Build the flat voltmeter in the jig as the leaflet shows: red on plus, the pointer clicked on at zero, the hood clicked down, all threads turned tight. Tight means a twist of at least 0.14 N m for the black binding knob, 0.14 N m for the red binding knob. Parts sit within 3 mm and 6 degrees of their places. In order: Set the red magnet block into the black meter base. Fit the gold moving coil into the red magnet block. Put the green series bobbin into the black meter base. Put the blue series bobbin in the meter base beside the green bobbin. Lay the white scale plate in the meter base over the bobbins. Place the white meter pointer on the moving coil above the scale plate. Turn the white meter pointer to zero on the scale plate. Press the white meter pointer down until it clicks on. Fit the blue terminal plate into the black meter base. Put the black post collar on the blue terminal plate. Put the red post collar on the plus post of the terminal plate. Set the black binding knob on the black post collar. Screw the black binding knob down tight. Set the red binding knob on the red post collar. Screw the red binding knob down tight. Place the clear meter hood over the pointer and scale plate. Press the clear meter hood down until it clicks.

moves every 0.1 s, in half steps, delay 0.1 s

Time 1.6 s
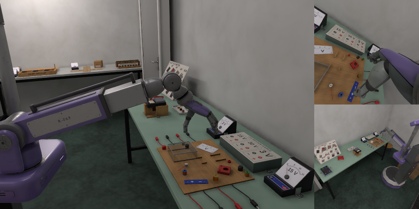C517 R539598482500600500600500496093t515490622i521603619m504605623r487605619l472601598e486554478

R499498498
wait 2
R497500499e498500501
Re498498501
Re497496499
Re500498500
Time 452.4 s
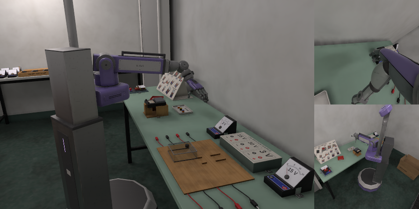C517 R565615634500600501571501429093t515477616i521616611m504618615r487619611l471613589e519562643

R504498358497510499500
R497498357497512499500
R489498358497512499500
R481500360497514499500
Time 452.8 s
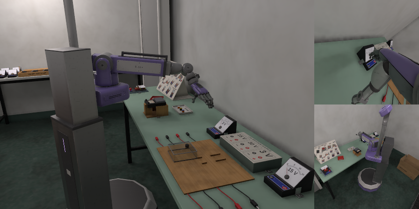C517 R566615605500600501565501424093t515477616i521616611m504618615r487619611l471613589e520562622

R471502357497516499500
R464506361498516501500
R455514365500518500500
R446520371497518499500
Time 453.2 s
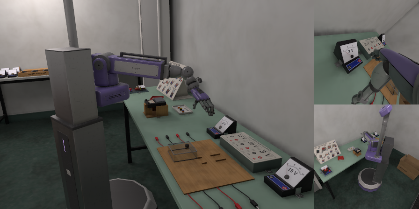C517 R559616576500600501557501418093t515477616i521616611m504618615r487619611l471613589e516563601

R439526374497520499500
R434526378498520501500
R429528381498522501500
R425526382498524501500
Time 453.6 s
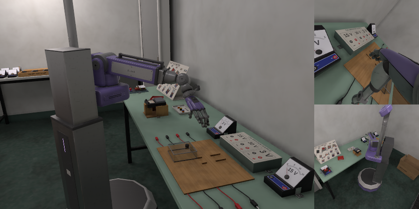C517 R547621551500600501545501411093t515477616i521616611m504618615r487619611l471613589e508567583

R423526388498526501500
R428526394498524501500
R440522411496522502500
R452516427496518502500
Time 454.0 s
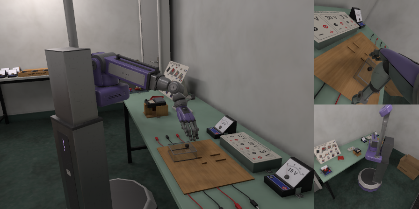C517 R532627529501600501529501404093t515477616i521616611m504618615r487619611l471613589e500571567

R467512451498512501500
R480508470498508501500
R492502486
hold
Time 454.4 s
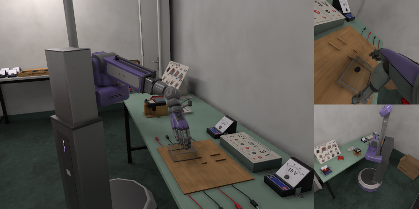C517 R526629519500600500521500402093t515477616i521616611m504618615r487619611l471613589e498573562

hold
hold
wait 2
R500500504
hold
